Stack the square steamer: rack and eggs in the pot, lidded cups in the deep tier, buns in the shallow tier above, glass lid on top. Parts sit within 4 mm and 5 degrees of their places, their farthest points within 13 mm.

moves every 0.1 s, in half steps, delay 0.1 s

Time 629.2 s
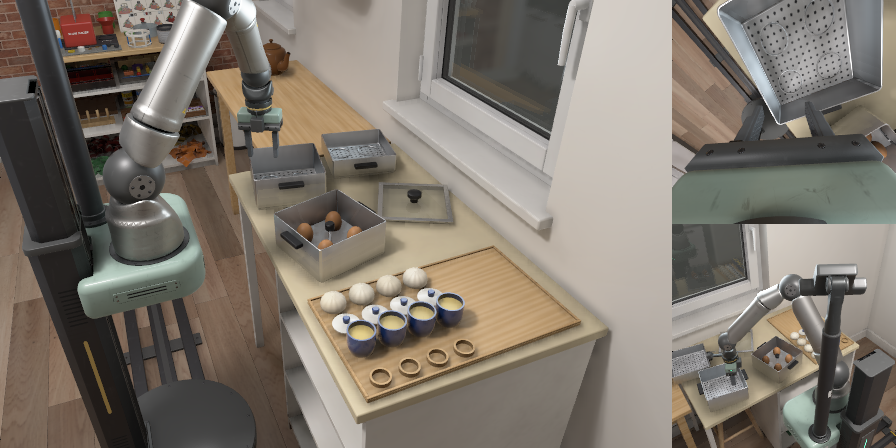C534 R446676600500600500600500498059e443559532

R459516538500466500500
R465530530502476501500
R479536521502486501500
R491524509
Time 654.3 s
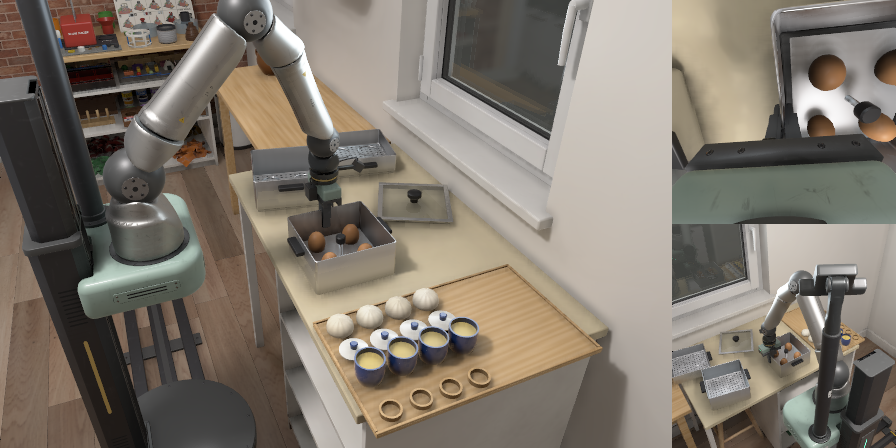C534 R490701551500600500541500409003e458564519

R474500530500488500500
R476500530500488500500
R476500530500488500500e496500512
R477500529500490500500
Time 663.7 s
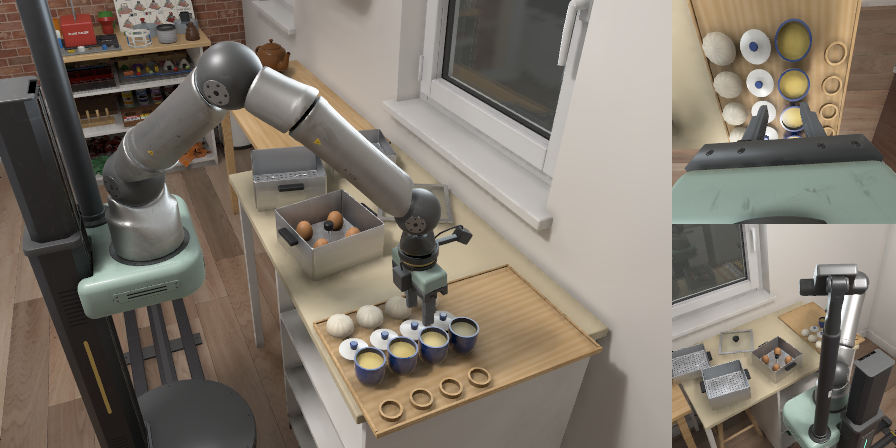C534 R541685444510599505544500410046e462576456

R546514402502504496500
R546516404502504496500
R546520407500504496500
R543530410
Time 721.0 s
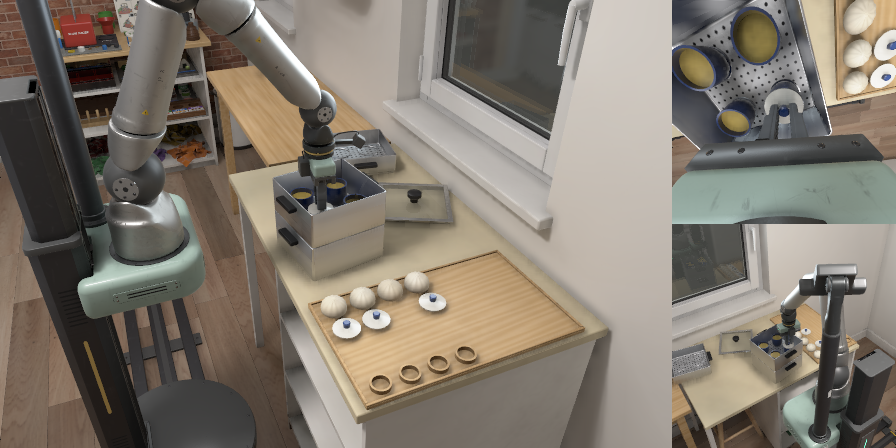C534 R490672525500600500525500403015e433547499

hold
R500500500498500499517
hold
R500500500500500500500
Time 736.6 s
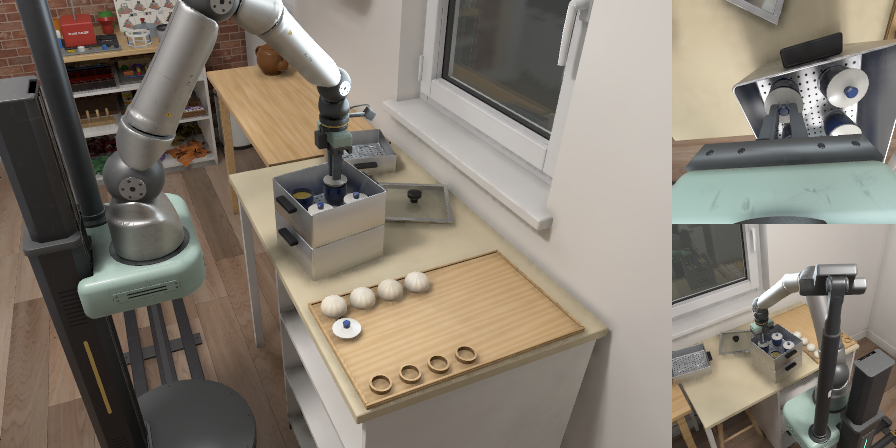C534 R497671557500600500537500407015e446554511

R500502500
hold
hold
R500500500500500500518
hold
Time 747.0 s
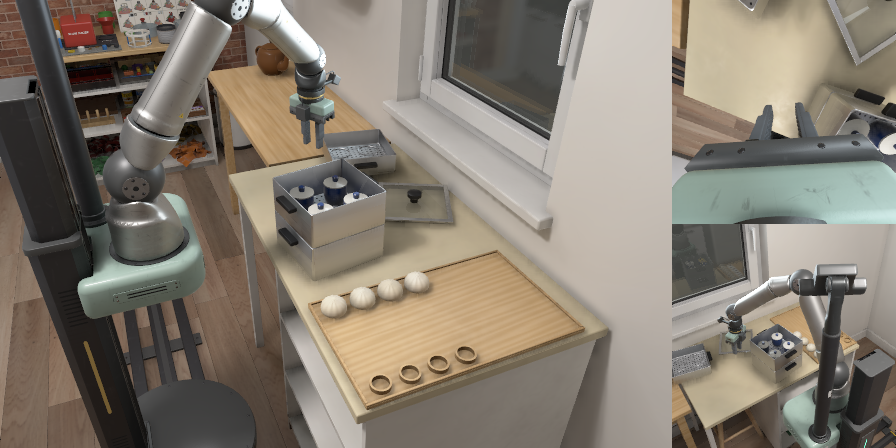C534 R484666596501600506584503446032e451560522

R510522592506466496500e544552546
R511522590505464498500
R512522589504464497500
R508522591504466497500
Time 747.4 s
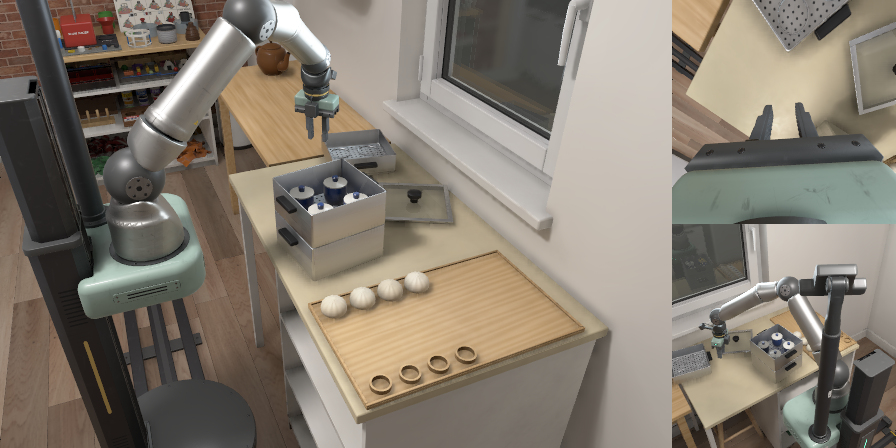C534 R486671616500600509596502471032e459572534

R509524589505466498500
R510526588505466498500
R510530588505464498500
R510534588504464497500
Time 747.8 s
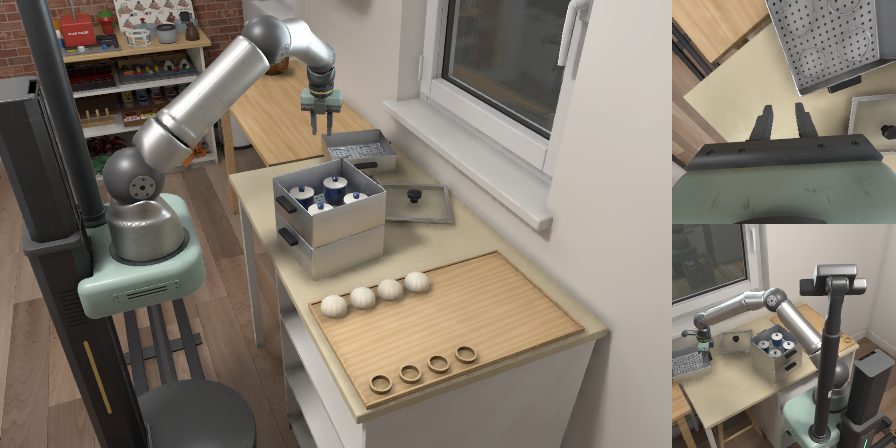C534 R488677636498599512600502498032e464588548

R509540580504468497500
R507548575505474498500
R507552557504482497500
R504548533502490496500
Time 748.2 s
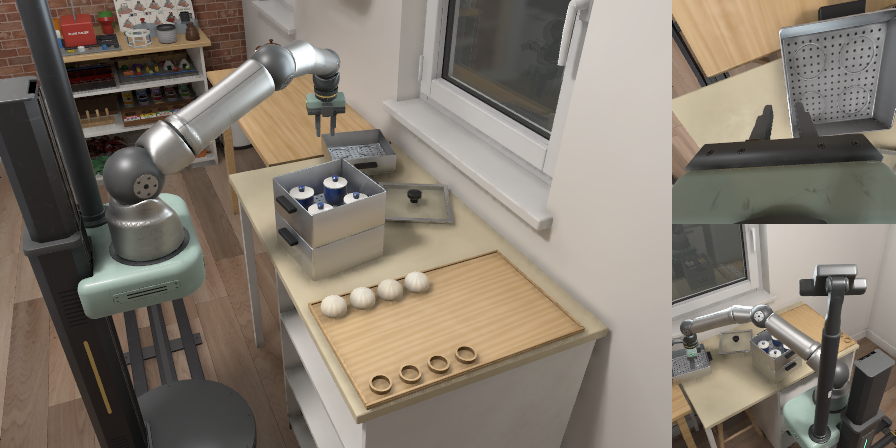C534 R489686651496599514598501518032e464602558

R502534514503496499500
hold
hold
hold
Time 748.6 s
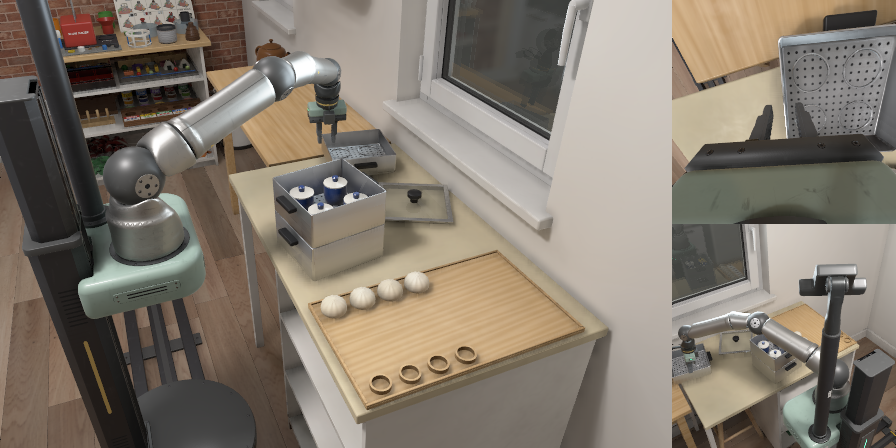C534 R490692654496599515598500521032e463610563

R500500500
R500504500
R500520500
R500538500
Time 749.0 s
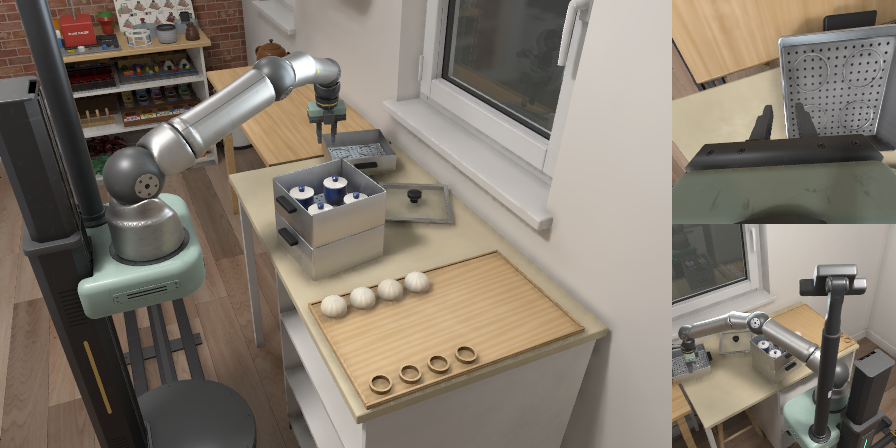C534 R490692654497599515598500521032e463610563

R500550500
R500554500
R500546500
R500532500
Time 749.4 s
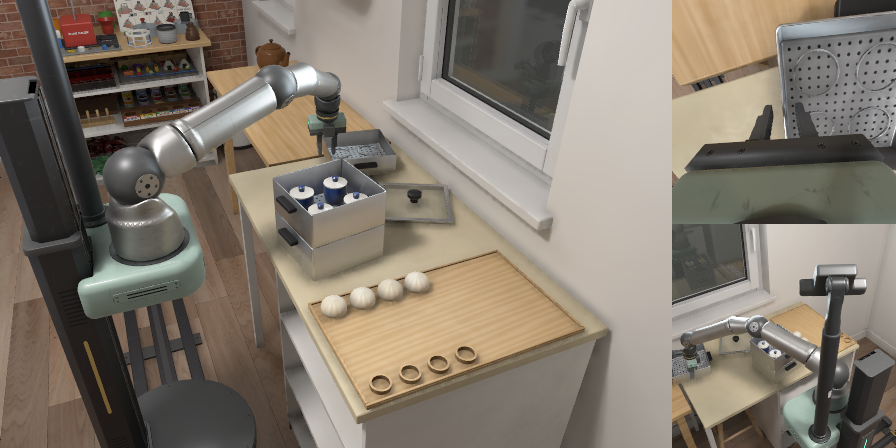C534 R490703654497599515598500521032e463615564

R500516500
hold
hold
hold
R500500500498500499468
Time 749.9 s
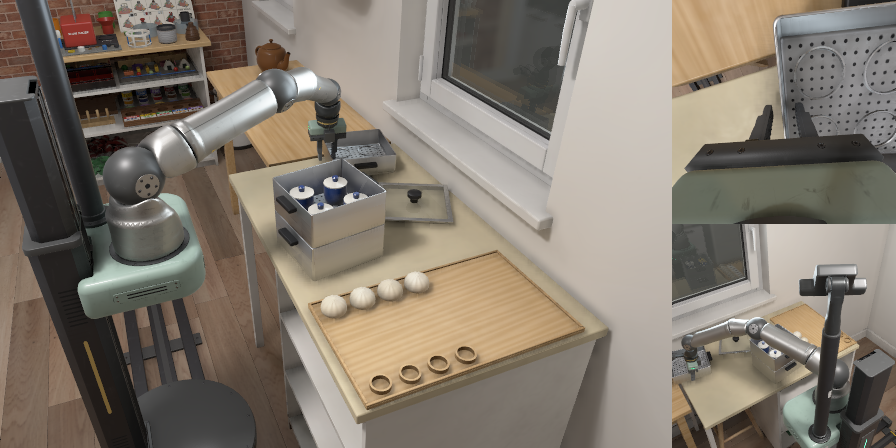C534 R490706654497599515598500521032e464618565

hold
hold
hold
R500490500
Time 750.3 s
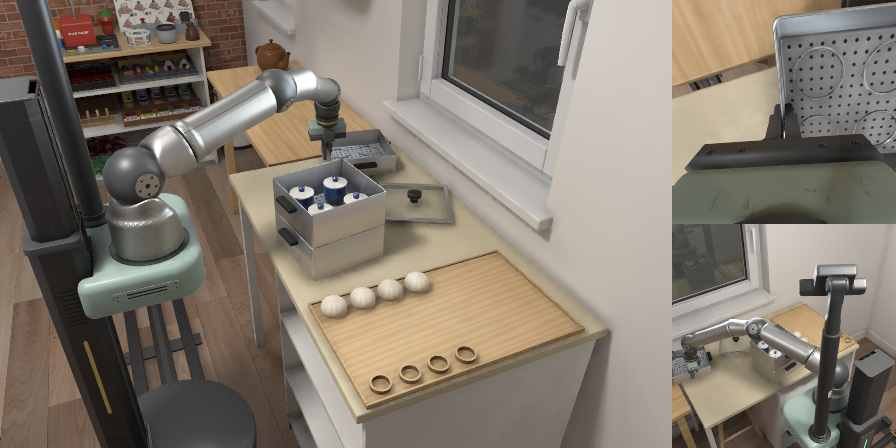C534 R490706654497599514598500521003e463618565

R500476500
R501452498e504474487
R502430496502498496500
R500410491
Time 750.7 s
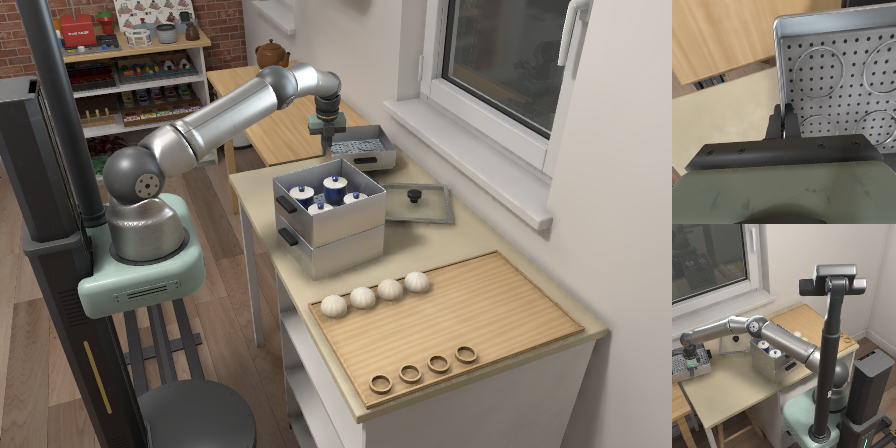C534 R489697653496599514598501521003e464613563

R496400482501504498500
R495398470501512498500
R495402462501524498500
R496408451499532497500
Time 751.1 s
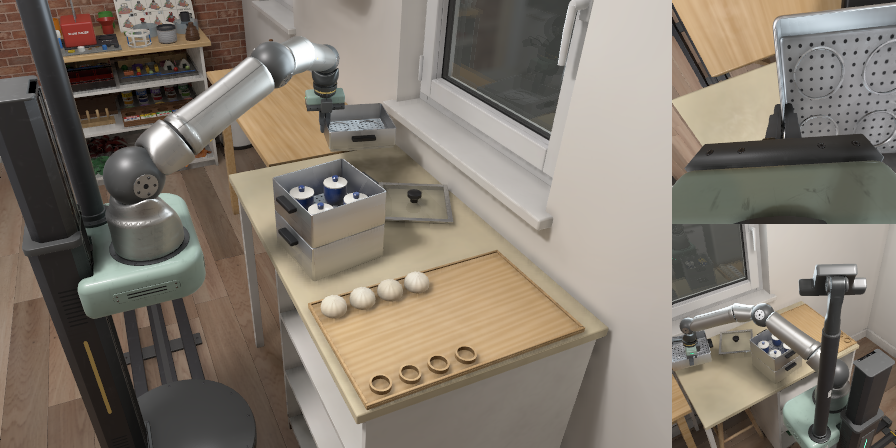C534 R488676647497599515599501511003e463596555

R496416440499534497500
R497426429501534498500
R497438420501536498500e480416428
R496452420499534497500
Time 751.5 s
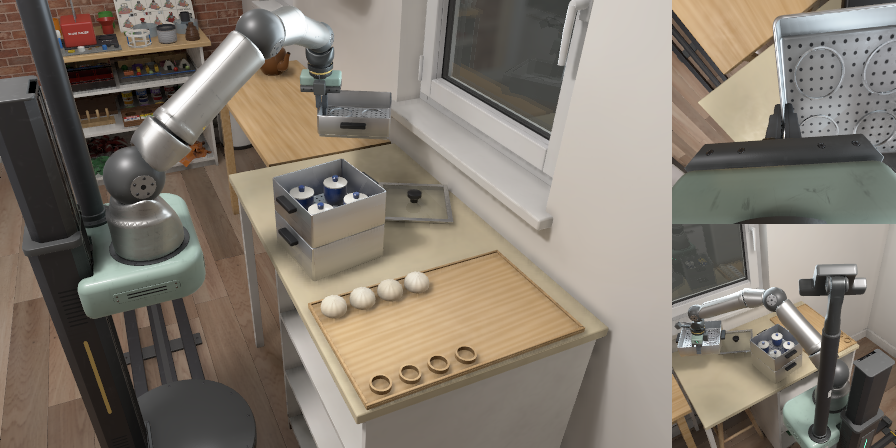C534 R487660632502599515599501483003e459576541

R496464428499528497500
R497476443499522497500
R499484457499516497500
R499490475498510499500
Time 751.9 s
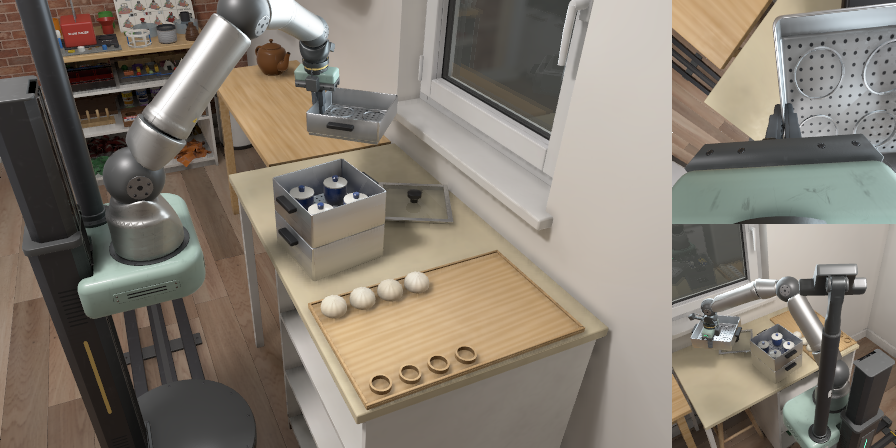C534 R487654620504599515594501467003e455567532

hold
R501498498
hold
R501496498500500496500
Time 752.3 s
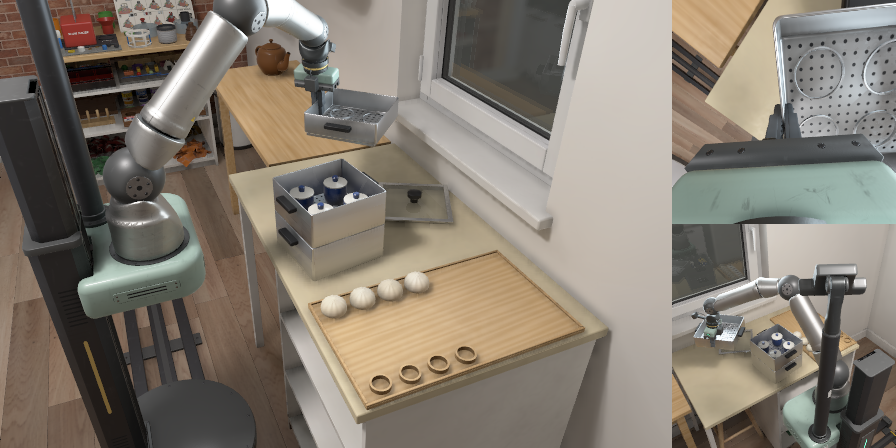C534 R486654618504599514593501464003e454565530

hold
hold
R499490488497500496500
R497480474497502496500
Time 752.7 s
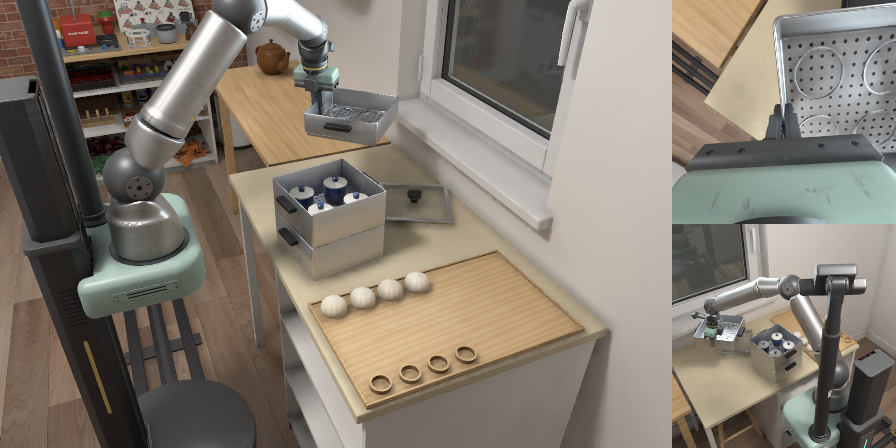C534 R486654618505599514593500464003e453565530

R496478451499512497500
R494486432499522497500
R494492414499528497500
R493496407499532497500
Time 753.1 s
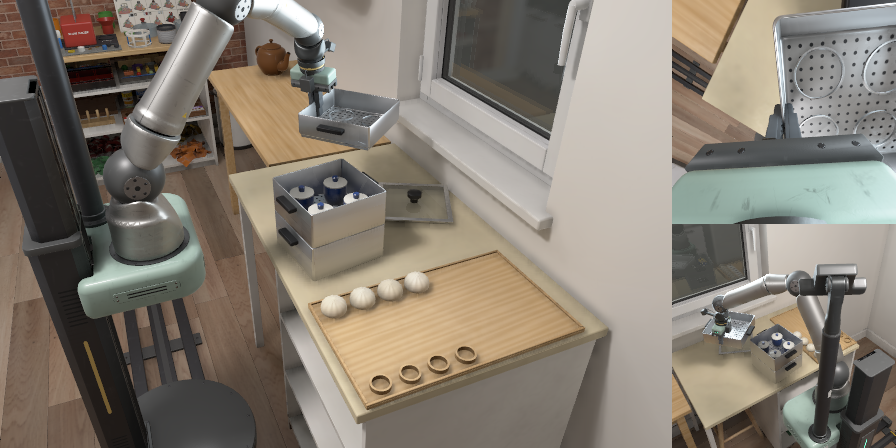C534 R485650606507599514588500453003e448558523

R494498401496534498500
R492498400496536498500
R491502402497536496500
R492504404497534496500
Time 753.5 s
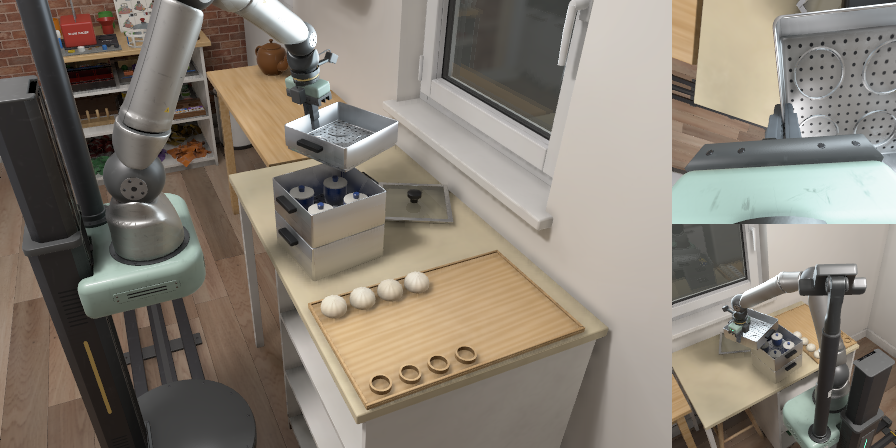C534 R483651581512599511570500428003e432547510

R492512409498532499500
R493520416498530499500
R495528439496520498500
R497530465496510498500
